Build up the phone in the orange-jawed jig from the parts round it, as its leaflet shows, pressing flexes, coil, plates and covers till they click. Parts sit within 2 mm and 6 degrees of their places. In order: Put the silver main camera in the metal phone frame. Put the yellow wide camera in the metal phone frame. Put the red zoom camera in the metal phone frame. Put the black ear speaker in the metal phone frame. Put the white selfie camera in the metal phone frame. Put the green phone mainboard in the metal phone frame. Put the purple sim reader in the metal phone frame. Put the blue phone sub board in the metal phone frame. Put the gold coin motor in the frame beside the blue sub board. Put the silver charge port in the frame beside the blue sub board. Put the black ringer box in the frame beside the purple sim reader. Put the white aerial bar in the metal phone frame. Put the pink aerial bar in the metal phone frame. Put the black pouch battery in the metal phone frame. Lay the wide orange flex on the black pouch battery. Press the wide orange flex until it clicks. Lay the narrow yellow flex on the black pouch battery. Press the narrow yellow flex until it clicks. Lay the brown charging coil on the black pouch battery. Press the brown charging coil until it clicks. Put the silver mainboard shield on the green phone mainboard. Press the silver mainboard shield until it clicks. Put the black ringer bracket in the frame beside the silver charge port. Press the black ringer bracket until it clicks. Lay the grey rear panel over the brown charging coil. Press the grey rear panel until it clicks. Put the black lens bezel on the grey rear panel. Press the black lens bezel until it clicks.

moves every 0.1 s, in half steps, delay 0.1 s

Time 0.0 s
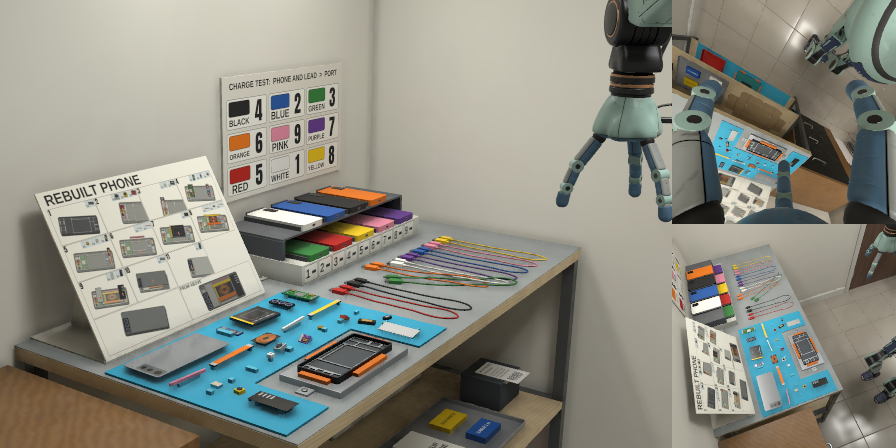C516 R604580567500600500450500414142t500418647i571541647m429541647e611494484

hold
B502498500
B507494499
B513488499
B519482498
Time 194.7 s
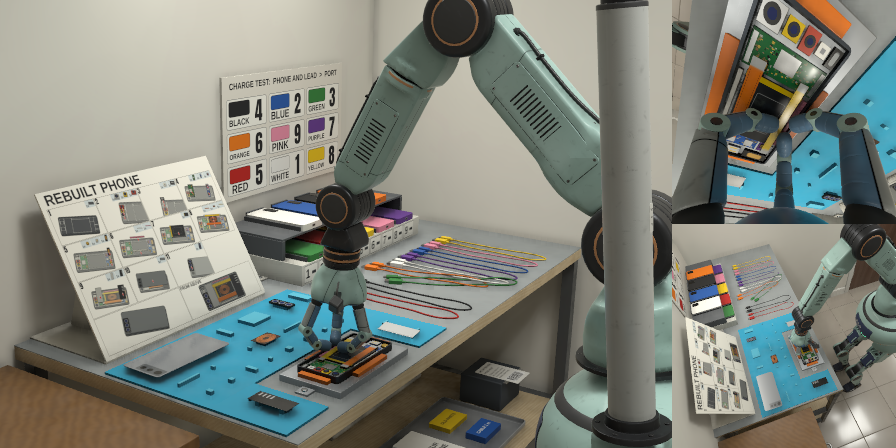C516 R502654599494600503416493553019t500482632i515509632m485509632e548518574

Rt500498500i503501500
hold
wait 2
R499500502
R497500503
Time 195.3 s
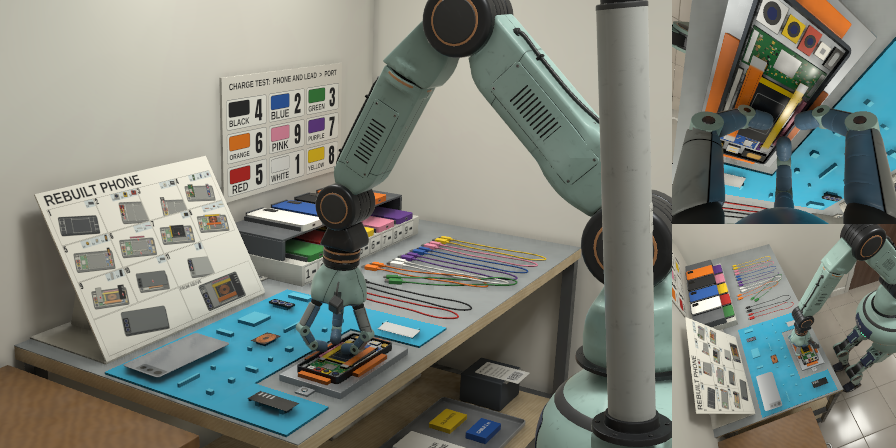C516 R502654599494600503416493553027t500478633i519510632m482511632e548518574

hold
R500498500
R500494500
R500492500
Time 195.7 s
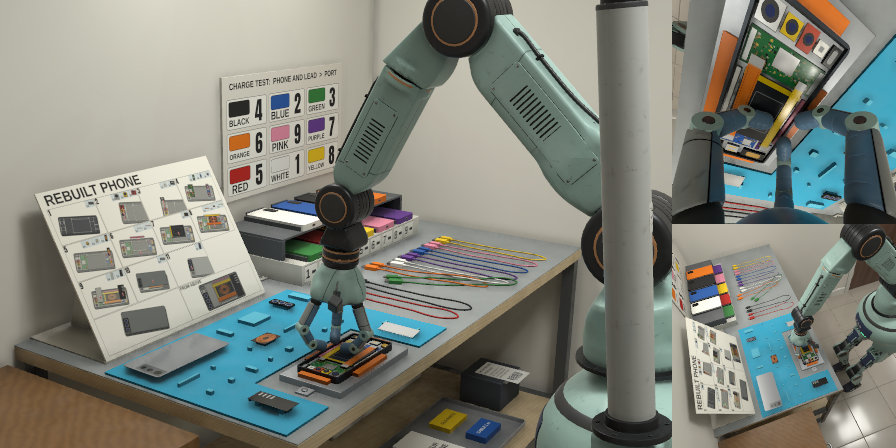C516 R502653599494600503416493553027t500478633i519510632m481511632e548518574

R500492500
R501496498500500497500t500506500i496498500m504498500
R503500497498500496500
R503502497497500495500t500505500i496498500m504498500
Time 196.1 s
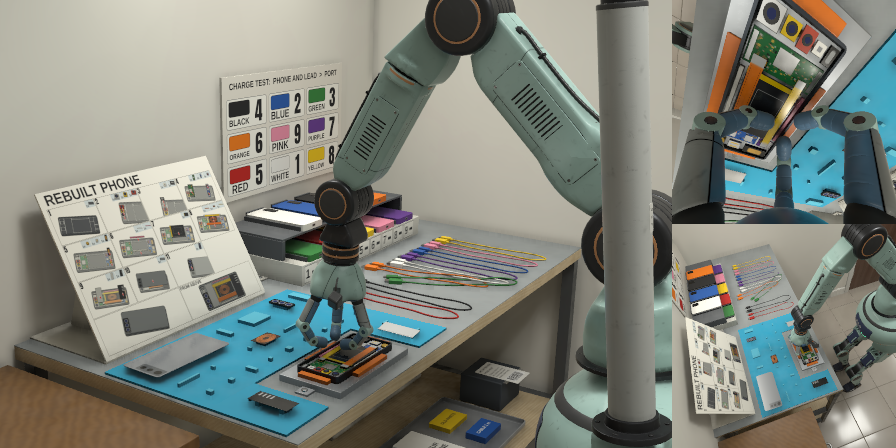C516 R502652599496600503416495553020t500483633i516509632m484509633e548517574

R504502498497500495500t500504500i496498500m504498500
R504502498497500495500t500504500i496498500m504497500
R503500497t500504500i496498500m504497500
R501500498498500499500t500504500i496498500m504497500
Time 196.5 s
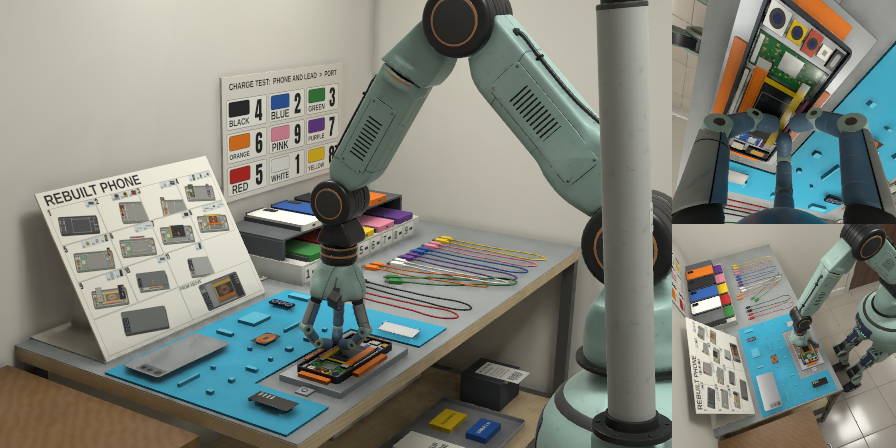C516 R503652598499600501415499553010t500488633i512507632m488506633e548518574

R501500498498500499500t500505500i496498500m505498500
Rt500505500i496497500m505498500
Rt500505500i496497500m505498500
Rt500504500i496497500m504497500
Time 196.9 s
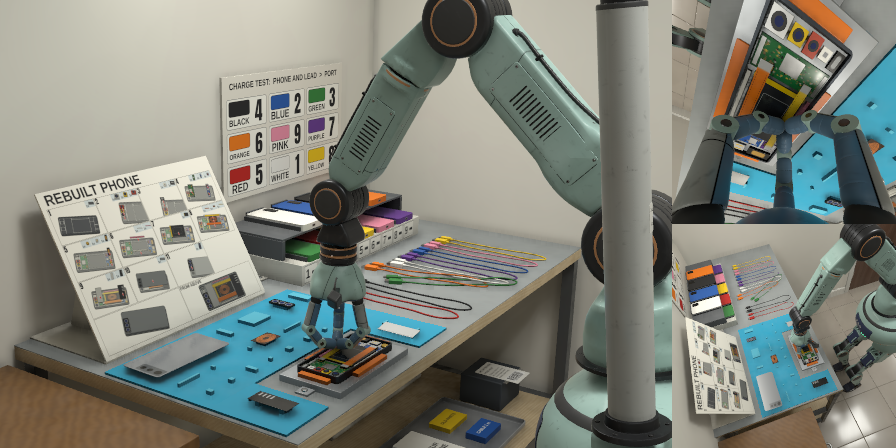C516 R503652598500600500415500553000t500493634i508504633m493505634e548518574

Rt500502498i498499498m502498498
Rt500504497i496498497m505497496
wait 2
R500504500
R502510501
R500512503
R500512500i496497498
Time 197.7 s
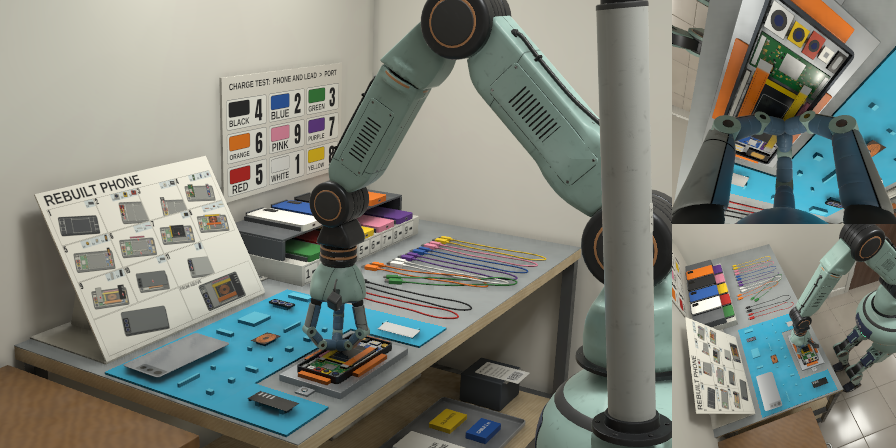C516 R503653598500600500415500553000t500494633i507504633m494504633e547519575

R500514500t500508495i490494493m510493492
R500516500t500513491i485491487m516490486
Rt500514490i483490485m518489484
R500514497
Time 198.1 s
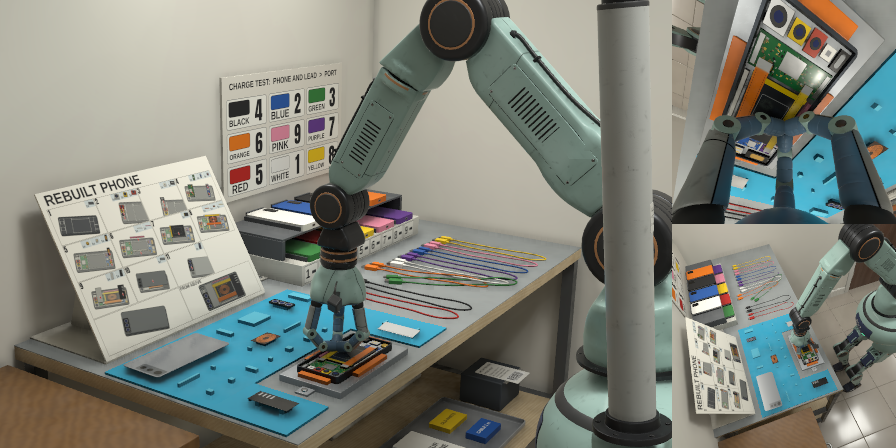C516 R503654598499600500415499553000t500495631i506504631m494504632e547519575

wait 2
R498498499498494499500
R497482500498486499500m517489485
R490468505500474500500t500504494i491494491m509493490
R482464511500462500500t500489500i506503498m494502498
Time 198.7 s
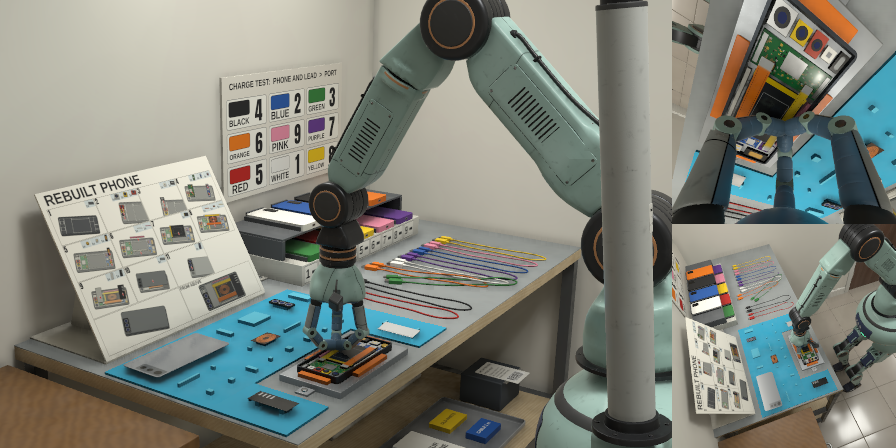C516 R503652599500600500412500547000t500495632i506504632m495504632e548518574

R466476521500450500500t500479502i517510501m482509500
R454492526500442500500t500479504i518511503m482511502
R448500529500436500500t500487502i513508502m487508502
R447500531500430500500t500495500
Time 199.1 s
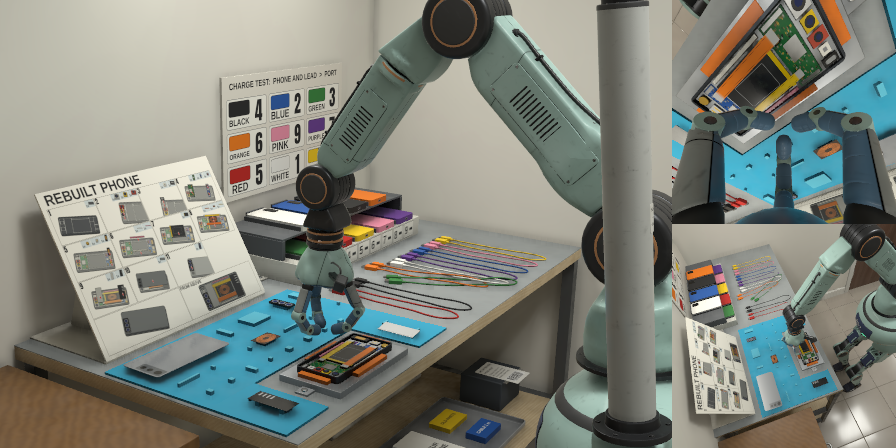C516 R495647603500600500400500509033t500474634i521512633m479512632e545521576

R447500531500428500500t500499499i502501500
R447500531500428500500t500500499
R448502529502430501500
R452502528502434501500
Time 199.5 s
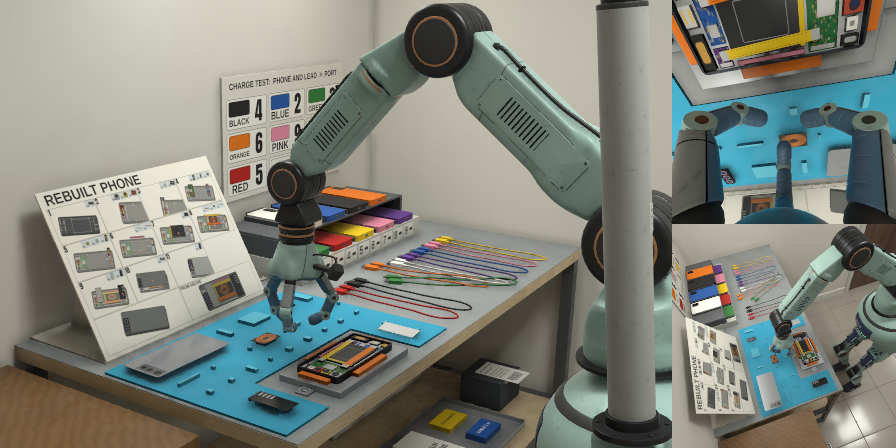C516 R483647610500600499410500456040t500472633i524514633m476514633e540528579

R459500523502440501500
R467500519500446500500
R474500515500456500500
R481500513500468503500
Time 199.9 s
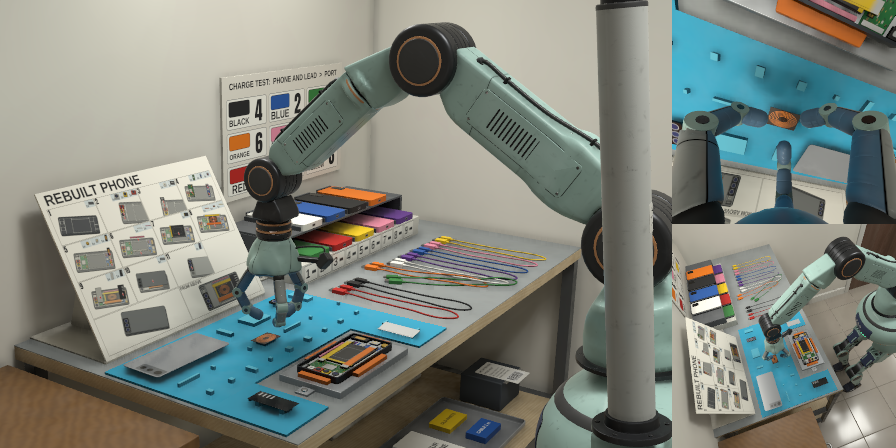C516 R475647615501600499438500422040t500472633i524514633m476514633e536534581

R489500506500484503500
R497500500500496500500
hold
R500500500
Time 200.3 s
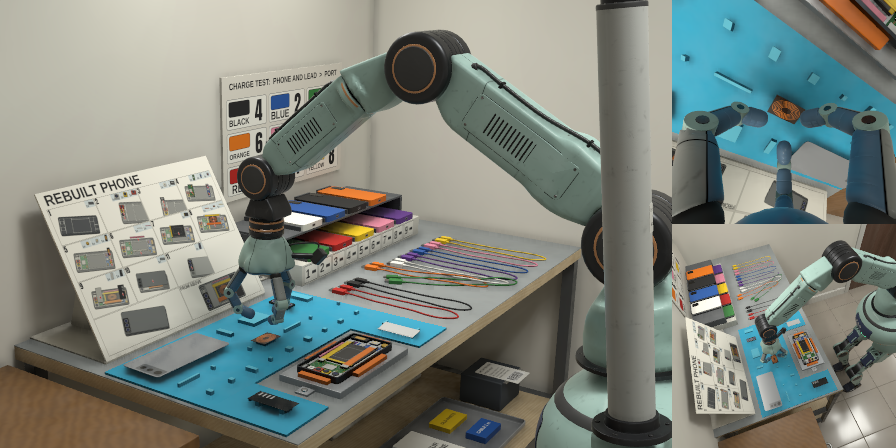C516 R473647616500600499447499415040t500472633i524514633m476514633e535535581

hold
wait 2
R500514500
R500528500
R500530500
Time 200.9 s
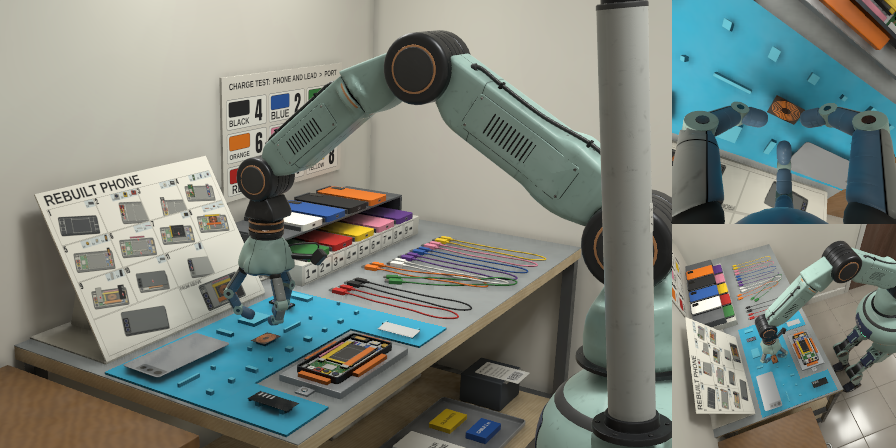C516 R473650616500600499447499415040t500472633i524514633m476514633e534537582

R500524500
R501522498502500501500
R500520500
R500516500
